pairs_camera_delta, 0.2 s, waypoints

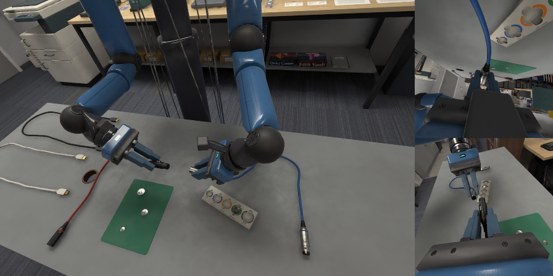R -150 66 549, 85 52 12, -36 73 -58, 18. L -23 92 558, -62 35 70, -25 76 -60, 18. Base. Camera 566, -14 -65 -75

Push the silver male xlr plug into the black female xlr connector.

R: position x=+13 y=+14 z=+12 rotation rx=-0.3 ry=-1.2 rz=-3.6 grip=-18 | L: position x=-7 y=+12 z=-10 rotation rx=+0.0 ry=-0.1 rz=+2.1 grip=-18 | base forward=+0 left=+0 turn_left=+0.0
